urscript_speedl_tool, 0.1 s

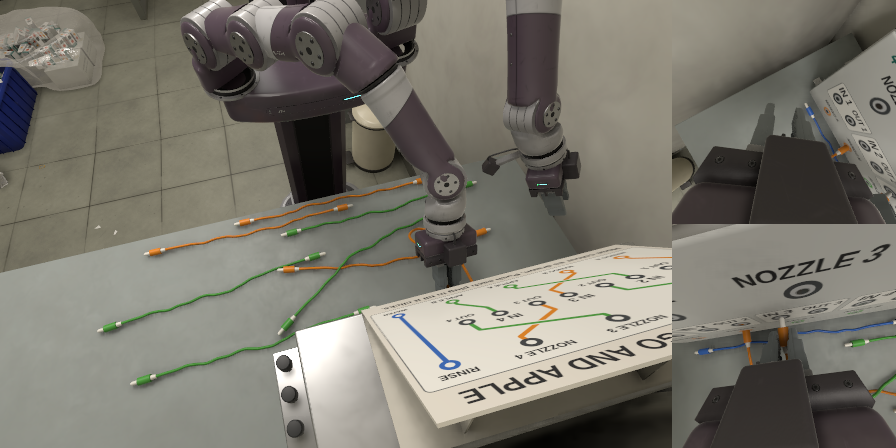R 187 646 224, 15 83 -54, -97 1 -26, 15. L 407 585 370, 53 82 -23, -41 1 -91, 28. Base. Camera 1625, -3 87 49, 100 4 0

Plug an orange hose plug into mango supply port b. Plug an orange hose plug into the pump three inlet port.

speedl(in_tool([0.039, 0.000, 0.014, 0.00, 0.00, 0.00]), a=5) # right
rq_move(255) # right
speedl(in_tool([-0.001, -0.005, -0.004, 0.00, 0.00, 0.00]), a=5) # left
rq_move(180) # left
set_base([0.000, 0.000, 0.00])
